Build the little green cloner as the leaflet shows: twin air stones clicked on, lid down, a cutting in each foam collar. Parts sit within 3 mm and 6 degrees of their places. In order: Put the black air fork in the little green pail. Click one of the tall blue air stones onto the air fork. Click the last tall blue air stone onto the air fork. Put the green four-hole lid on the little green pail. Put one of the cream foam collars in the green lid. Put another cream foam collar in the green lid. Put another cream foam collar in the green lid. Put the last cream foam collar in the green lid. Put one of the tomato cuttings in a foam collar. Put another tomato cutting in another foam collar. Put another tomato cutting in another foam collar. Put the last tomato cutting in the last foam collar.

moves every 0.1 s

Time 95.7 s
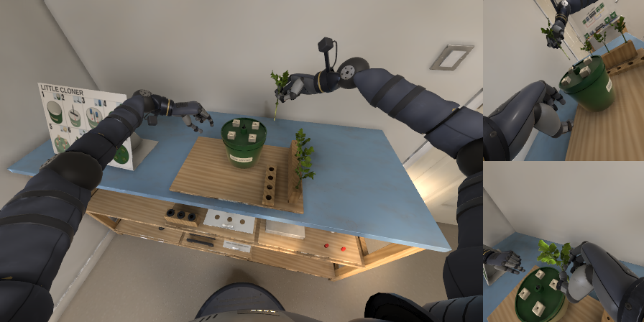C547 R530567386424564496495500600000t517537606i520552608m506544568r490541560l478541554e613549298 L467599388544589510413545479021t515479624i515427625m506457574r490460566l479461559e414567304

R450492506501512500500
R450493506500513500500
R450494506500512500500
R453498506500511500500
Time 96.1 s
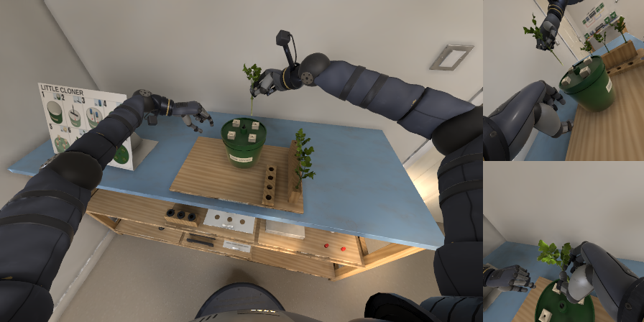C547 R508564390424565509512500599000t517537606i520552608m506544568r490541560l478541554e601543307 L467599388544589510413545479021t515479624i515427625m506457574r490460566l479461559e414567304

R460504506500508501500e467496518
R473509504500505501500
R488509502
R499507501
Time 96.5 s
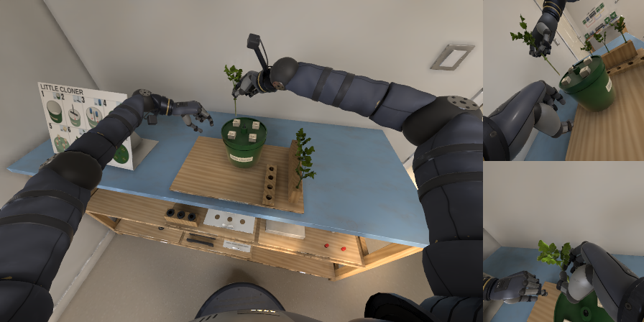C547 R495567392425564515520500598000t517537606i520552608m506544568r490541560l478541554e592542312 L467599388544589510413545479021t515479624i515427625m506457574r490460566l479461559e414566304

hold
R501501499
hold
hold
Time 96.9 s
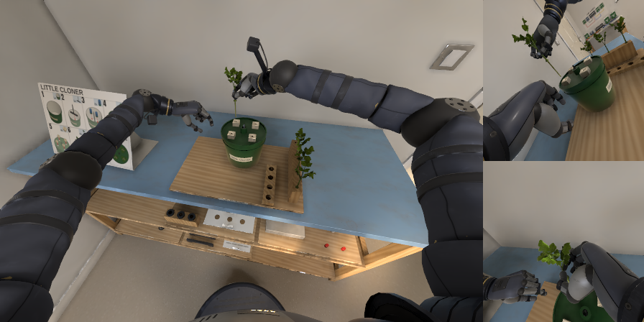C547 R496567392425564516520500598000t517537606i520552608m506544568r490541560l478541554e592543312 L467599388544589510413545479021t515479624i515427625m506457574r490460566l479461559e414566304

hold
hold
R501501499
R502503499500500499500
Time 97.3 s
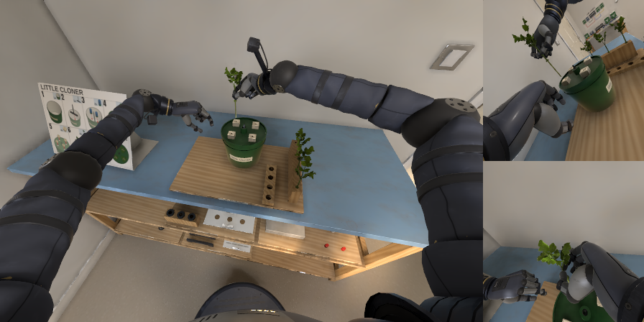C547 R496568392425564516520500598000t517537606i520552608m506544568r490541560l478541554e592543312 L467599388544589510413545479021t515479624i515427625m506457574r490460566l479461559e414566304

R502506498
R502509498
R501510499
R501510500
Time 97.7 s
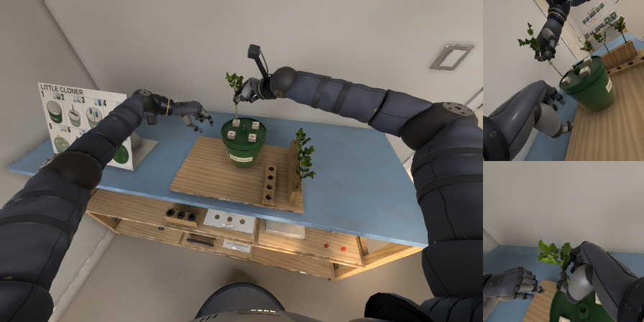C547 R496572391425565515520500598000t517537606i520552608m506544568r490541560l478541554e593545312 L467599388544589510413545479021t515479624i515427625m506457574r490460566l479461559e414566304

R500508500
R500505500
hold
hold
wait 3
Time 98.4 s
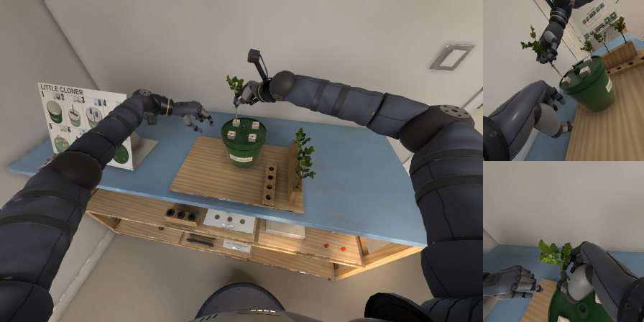C547 R497574391425565515520500598000t517537606i520552608m506544568r490541560l478541554e593546312 L467599388544589510413545479021t515479624i515427625m506457574r490460566l479461559e414566304

R500506500
R500512499
R499518499
R499522500e498509501
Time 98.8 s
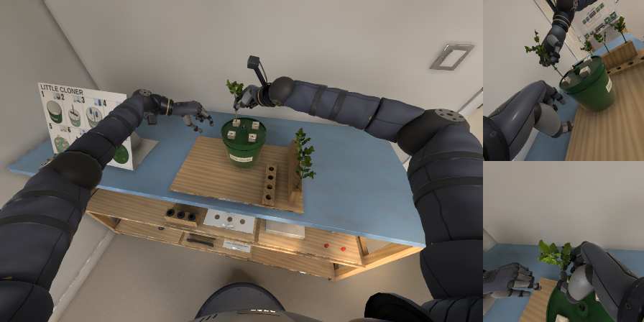C547 R496578391425565515520500598000t517537606i520552608m506544568r490541560l478541554e593549312 L467599388544589510413545479021t515479624i515427625m506457574r490460566l479461559e414566304

R499525500500500501500e499511500
R499524500
R500519500
R500512500
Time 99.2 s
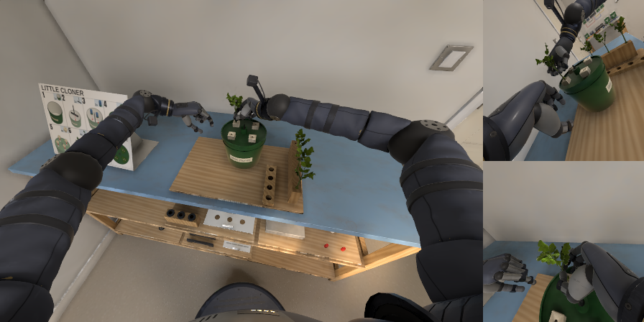C547 R496589391425564515520500598000t517537606i520552608m506544568r490541560l478541554e592555312 L467599388544589510413545479021t515479624i515427625m506457574r490460566l479461559e414567304

R500505500
hold
Rt501502500i500497498
hold
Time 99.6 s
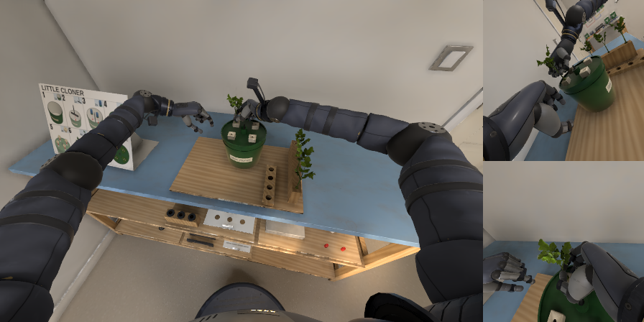C547 R496590391425564516520500598000t518537606i519552608m506544568r490541560l478541554e592555312 L467599388544589510413545479021t515479624i515427625m506457574r490460566l479461559e414567304

hold
R500501500t500501499i500499499
R500500500t499500500i500500501
Rt499499500i500502501
R501501500t500497500i500503500
R507501498t500496500i500504500
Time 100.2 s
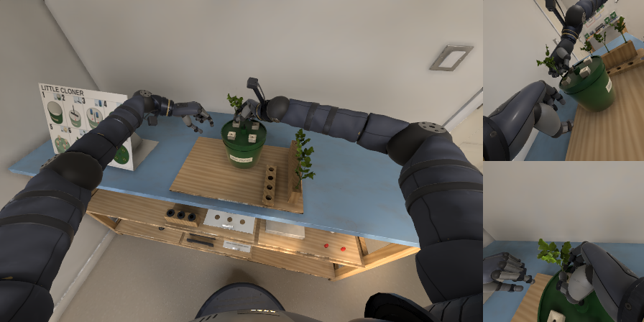C547 R496590391425564515520500598000t518536606i519553609m506543568r490541560l478541554e592555312 L467599388544589510413545479021t515479624i515427625m506457574r490460566l479461559e414567304

R514499497t500494501i499509500m500500502r500500502l500500501
R521498496500497500500t500497500i499507500m500500504l500499503
R525499497500494500500t500499500m500500505l500499504
R526500504499492500500t500501500m500500504r500500502l501499503
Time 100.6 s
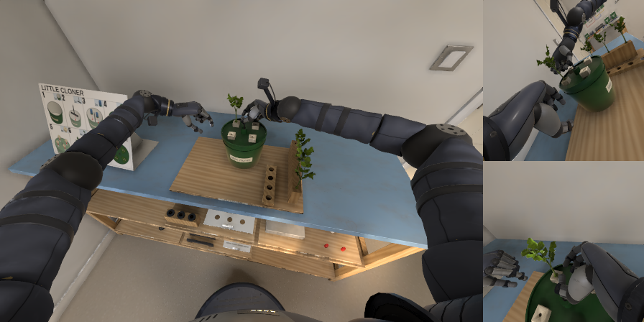C547 R504590390424564512516500599007t518531606i518562608m506543571r490541562l478540557e599554309 L467599388544589510413545479021t515479624i515427625m506457574r490460566l479461559e414567304

R524499512499490500500
R527497519500491500500r500500502l501500501e503499499
R535496524m500500501r500500502l500500501
R542497526500499500500
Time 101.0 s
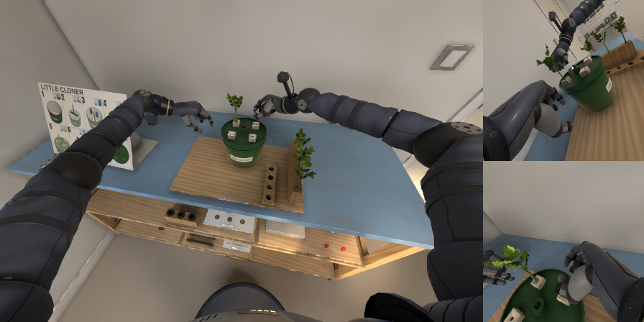C547 R517589397424564503505501600006t518531607i518562608m506543574r490541564l479539559e602553307 L467599388544589510413545479021t515479624i515427625m506457574r490460566l479461559e414567304

R545496527r500500502
R545498525501501500500r500499501
R545500523
R547503516
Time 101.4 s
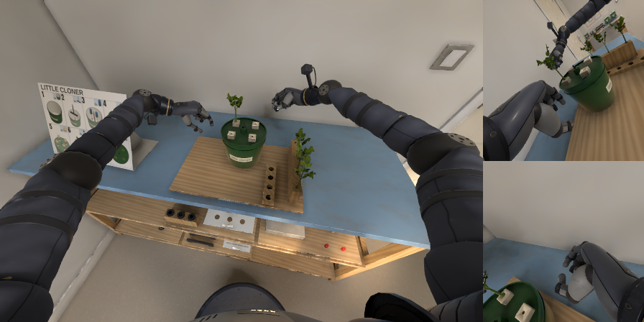C547 R537588408423564504506500600006t518531607i518562608m506543574r490540566l479539559e602558307 L467599388544589510413545479021t515479624i515427625m506457574r490460566l479461559e414566304

R548509505e509507492
R546514491
R539519477500499500500
R529522466500498500500
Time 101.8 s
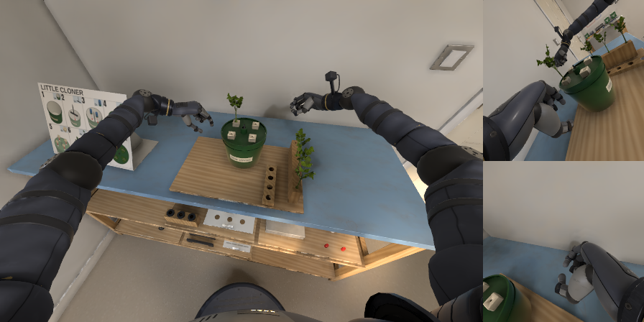C547 R556594405423564504505500600006t518531607i518562608m506543574r490540566l479539559e609563300 L467599388544589510413545479021t515479624i515427625m506457574r490460566l479461559e414567304

R521523460500497500500
R516523457500497500500
R513523455500497500500e529502464
R510521454
